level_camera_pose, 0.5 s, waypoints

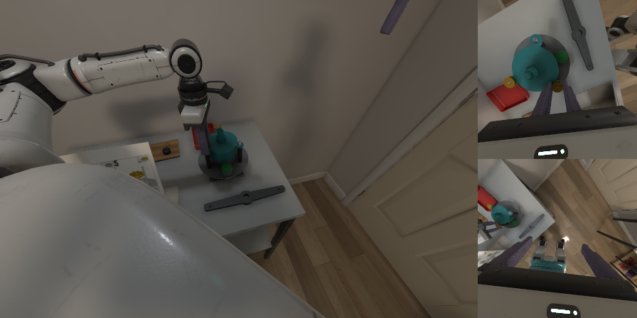R 237 29 206, 0 100 0, 82 0 -57, 128. L -110 366 382, 1 100 0, -2 0 -100, 27. Base. Head 35 48. Camera 1364, 0 74 67, 100 0 0
R559507302500600500582500443128 L473592345501600500498500400027 B500500500 E500500

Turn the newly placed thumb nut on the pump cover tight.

L472592346500600501406500466014
